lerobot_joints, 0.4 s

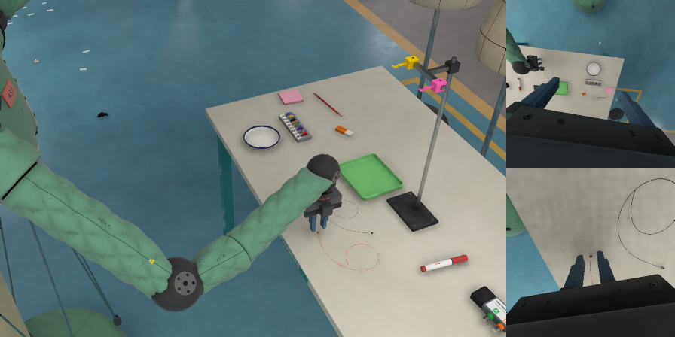R joints 43 26 -46 77 -134 94 -64, 877 -213 30, 0 0 -100, 99 11 0, 24. L joints 113 45 -90 105 109 -101 62, 725 186 631, 0 0 -100, 0 100 0, 110. Torso joints 877. Camera 396 -1251 1247, 20 72 -66, 96 -28 -1
{"right_j1.pos": 43.2, "right_j2.pos": 26.2, "right_j3.pos": -46.4, "right_j4.pos": 76.6, "right_j5.pos": -134.1, "right_j6.pos": 94.4, "right_j7.pos": -64.0, "right_grip.pos": 22, "left_j1.pos": 112.7, "left_j2.pos": 44.9, "left_j3.pos": -89.7, "left_j4.pos": 104.8, "left_j5.pos": 109.5, "left_j6.pos": -101.3, "left_j7.pos": 61.8, "left_grip.pos": 100, "t1.pos": 877.1}

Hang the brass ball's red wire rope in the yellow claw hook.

{"right_j1.pos": 43.1, "right_j2.pos": 26.4, "right_j3.pos": -46.4, "right_j4.pos": 76.9, "right_j5.pos": -134.1, "right_j6.pos": 94.3, "right_j7.pos": -64.0, "right_grip.pos": 22, "left_j1.pos": 112.7, "left_j2.pos": 44.9, "left_j3.pos": -89.7, "left_j4.pos": 104.7, "left_j5.pos": 109.5, "left_j6.pos": -101.3, "left_j7.pos": 61.8, "left_grip.pos": 100, "t1.pos": 877.1}
